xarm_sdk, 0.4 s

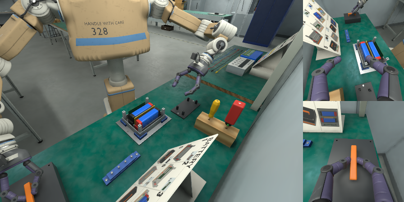R 555 -419 73, 73 24 -64, 31 -95 0, 9, tips 0 -13 145, 0 13 146. L 440 200 243, 13 -76 -64, -98 -18 0, 62, tips 0 40 146, 0 -39 146. Base. Camera 845 -132 578, -70 33 -63, 41 91 2
right.set_servo_cartesian([554.9, -418.9, 73.3, 179.9, -50.0, 18.1])
right.set_gripper_position(62)
right.move_thumb(0.0, -12.8, 145.0)
right.move_index(0.0, 13.0, 146.1)
left.set_servo_cartesian([440.3, 200.1, 242.8, 179.8, -50.1, -79.8])
left.set_gripper_position(420)
left.move_thumb(0.0, 39.7, 145.7)
left.move_index(0.0, -39.2, 146.2)
base.move(0.0, 0.0, 0.0)

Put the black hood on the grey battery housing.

right.set_servo_cartesian([555.1, -419.1, 83.3, 179.9, -50.0, 18.1])
right.set_gripper_position(0)
right.move_thumb(0.0, 13.4, 129.5)
right.move_index(0.0, -26.5, 119.6)
left.set_servo_cartesian([440.1, 200.4, 242.8, 179.8, -50.1, -79.8])
left.set_gripper_position(421)
left.move_thumb(0.0, 40.0, 145.6)
left.move_index(0.0, -39.5, 146.3)
base.move(0.0, 0.1, 0.0)
